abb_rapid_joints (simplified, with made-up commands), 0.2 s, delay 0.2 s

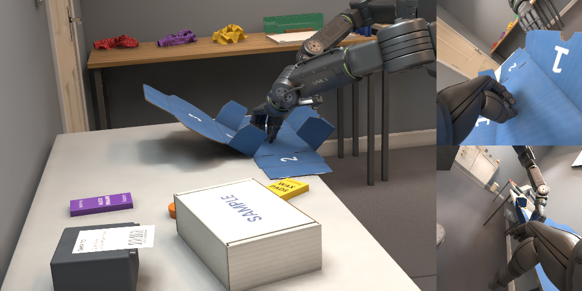R joints 84 83 -107 121 126 -36 -66, 386 -226 810, 7 23 -97, 27 93 24, 81, tips 13 -11 103, 18 89 104, 3 89 105, -10 90 102, -23 88 86. L joints 92 30 -111 86 123 -26 -46, 559 5 817, 13 -17 -98, -20 96 -19, 6, tips 12 -30 104, 18 -49 106, 3 -49 105, -11 -49 103, -23 -52 92. Torso joints 614. Base. Camera 830 1513 1270, -9 -95 -29, -99 11 -7
T_ROB_R: MoveAbsJ [84.0,83.4,-106.9,120.5,126.2,-35.7,-66.3], v10, fine, tool0;
T_ROB_R: g_MoveTo 80.6;
T_ROB_R: Set_thumb [12.9,-10.9,103.0];
T_ROB_R: Set_index [17.9,89.0,104.1];
T_ROB_R: Set_middle [3.2,89.5,105.0];
T_ROB_R: Set_ring [-10.4,90.2,102.3];
T_ROB_R: Set_little [-23.5,87.7,85.8];
T_ROB_L: MoveAbsJ [91.6,29.9,-111.3,86.2,122.6,-25.6,-45.7], v10, fine, tool0;
T_ROB_L: g_MoveTo 5.7;
T_ROB_L: Set_thumb [11.8,-30.5,103.8];
T_ROB_L: Set_index [17.5,-48.6,105.6];
T_ROB_L: Set_middle [3.1,-48.9,105.4];
T_ROB_L: Set_ring [-10.5,-49.5,102.6];
T_ROB_L: Set_little [-23.1,-51.7,92.1];
Set_torso [613.8];
Set_base [0.0,0.0,0.0];

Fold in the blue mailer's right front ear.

T_ROB_R: MoveAbsJ [86.3,79.3,-104.8,115.5,126.4,-36.7,-61.1], v150, fine, tool0;
T_ROB_R: Set_thumb [12.7,-10.4,103.3];
T_ROB_R: Set_index [17.8,89.0,103.4];
T_ROB_R: Set_middle [3.2,89.3,105.1];
T_ROB_R: Set_ring [-10.4,90.4,102.2];
T_ROB_R: Set_little [-23.5,87.4,86.1];
T_ROB_L: MoveAbsJ [89.6,29.6,-110.8,85.1,122.9,-25.5,-47.2], v40, fine, tool0;
T_ROB_L: g_MoveTo 21.2;
T_ROB_L: Set_thumb [16.6,-14.6,106.7];
T_ROB_L: Set_index [17.5,-48.8,105.7];
T_ROB_L: Set_middle [3.2,-49.3,105.8];
T_ROB_L: Set_ring [-10.5,-50.1,102.6];
T_ROB_L: Set_little [-23.0,-51.6,92.1];
Set_torso [612.8];
Set_base [0.2,0.0,0.0];
